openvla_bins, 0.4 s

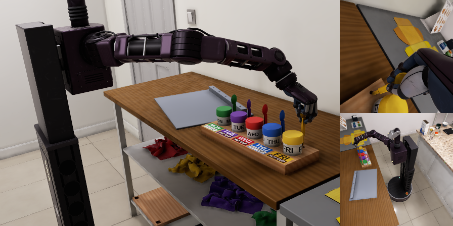R 405 19 1089, 9 94 34, 81 13 -57, 0, tips 13 30 104, 19 41 105, 6 44 105, -9 34 53, -18 33 47. Base. Camera 549, -9 -94 -34

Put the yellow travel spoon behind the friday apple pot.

130 129 131 125 129 126 1 128 128 128 128 128 128 128 128 128 128 128 128 128 128 128 128 128 128
